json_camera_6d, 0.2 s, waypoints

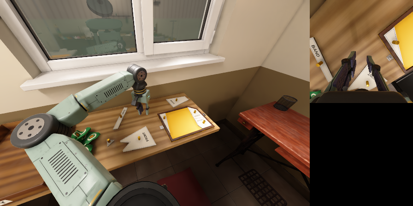R -66 49 624, 6 74 67, 94 18 -29, 30. Base. Head -14 40. Camera 517, 0 -77 -64
{"arm": {"position": [-0.066, 0.049, 0.624], "rotation": [0.336, -0.647, 0.685, 0.940, 0.184, -0.287], "gripper": 0.030}, "base": [0.000, 0.000, 0.000], "head": [-0.251, 0.700]}

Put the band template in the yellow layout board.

{"arm": {"position": [-0.124, 0.046, 0.629], "rotation": [0.245, -0.647, 0.722, 0.969, 0.140, -0.204], "gripper": 0.030}, "base": [0.000, 0.000, 0.000], "head": [-0.251, 0.700]}
